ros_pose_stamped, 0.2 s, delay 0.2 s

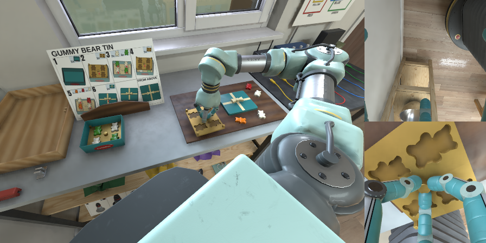R 352 -372 63, 0 0 -100, -99 -17 0, 9, tips 0 -14 144, 10 6 144, -11 6 144. L 223 430 169, 0 0 -100, 30 -95 0, 142, tips 0 82 147, 71 -41 147, -71 -41 147. Base. Head -37 50. Camera 84 -47 525, 51 -39 -77, -61 -80 0
right_pose: {position: {x: 0.3516, y: -0.3721, z: 0.0629}, orientation: {x: 0.765, y: -0.644, z: 0.000, w: 0.000}}
right_gripper: {position: 0.0093}
right_thumb: {thumb_x: 0.0000, thumb_y: -0.0135, thumb_z: 0.1441}
right_index: {index_x: 0.0097, index_y: 0.0059, index_z: 0.1435}
right_middle: {middle_x: -0.0114, middle_y: 0.0064, middle_z: 0.1440}
left_pose: {position: {x: 0.2230, y: 0.4297, z: 0.1685}, orientation: {x: 0.989, y: 0.151, z: 0.000, w: 0.001}}
left_gripper: {position: 0.1421}
left_thumb: {thumb_x: 0.0000, thumb_y: 0.0820, thumb_z: 0.1466}
left_index: {index_x: 0.0711, index_y: -0.0411, index_z: 0.1465}
left_middle: {middle_x: -0.0711, middle_y: -0.0411, middle_z: 0.1465}
base: {forward: 0.0000, left: 0.0000, turn_left: 0.000}
head: {pan: -0.652, tilt: 0.875}

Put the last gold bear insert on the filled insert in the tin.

right_pose: {position: {x: 0.3827, y: -0.3077, z: 0.1131}, orientation: {x: 0.872, y: -0.489, z: 0.000, w: -0.001}}
right_gripper: {position: 0.0000}
right_thumb: {thumb_x: 0.0000, thumb_y: 0.0045, thumb_z: 0.1331}
right_index: {index_x: -0.0112, index_y: -0.0079, index_z: 0.1267}
right_middle: {middle_x: 0.0086, middle_y: -0.0046, middle_z: 0.1310}
left_pose: {position: {x: 0.2228, y: 0.4295, z: 0.1687}, orientation: {x: 0.989, y: 0.151, z: -0.001, w: 0.001}}
